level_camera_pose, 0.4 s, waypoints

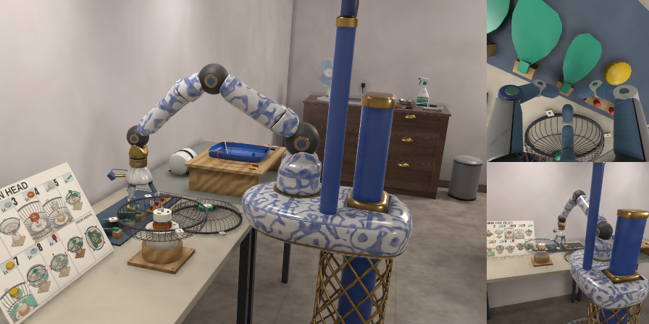R -335 635 1579, 0 100 0, 30 0 95, 30, tips 0 -23 132, 19 11 132, -20 11 132. Base. Camera 682, 1 28 96, 100 -4 0
R416659645500600500530500595030t500500500i500500500m500500500 B500500500

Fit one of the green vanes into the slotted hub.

R416665645500600500530500595018t500506500i495497500m505497500
